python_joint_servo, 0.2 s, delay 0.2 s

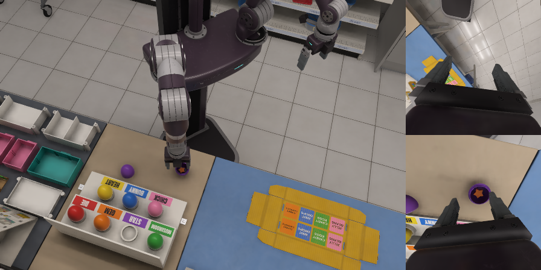R joints 23 54 24 118 -1 -15 7, 291 -286 65, -1 1 -100, 50 87 0, 70. L joints 15 1 -2 128 0 53 -15, 325 258 423, 0 0 -100, 0 100 0, 94. Torso joints 842. Base. Camera 850 -556 1405, -41 28 -87, 52 85 3
right.servo_j([0.405, 0.939, 0.415, 2.061, -0.012, -0.266, 0.129])
right.gripper.move(0.070)
left.servo_j([0.254, 0.017, -0.031, 2.231, 0.000, 0.925, -0.254])
left.gripper.move(0.094)
torso.move(0.842)
base.move(0.000, 0.000, 0.000)

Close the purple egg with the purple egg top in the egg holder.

right.servo_j([0.757, 0.954, 0.334, 2.110, 0.012, -0.249, -0.431])
left.servo_j([0.254, 0.014, -0.022, 2.225, 0.001, 0.925, -0.255])
